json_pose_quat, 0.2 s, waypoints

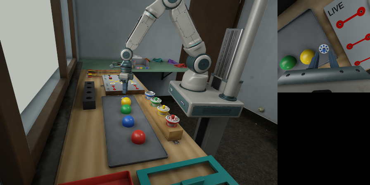R 487 -20 61, -1 0 -100, -26 -96 0, 29. Camera 525 828 408, -13 -91 -39, -99 11 8
{"arm": {"position": [0.487, -0.020, 0.061], "rotation": [0.000, 0.991, -0.133, -0.003], "gripper": 0.029}}

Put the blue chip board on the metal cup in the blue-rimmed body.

{"arm": {"position": [0.487, -0.019, 0.056], "rotation": [0.001, 0.991, -0.133, -0.003]}}
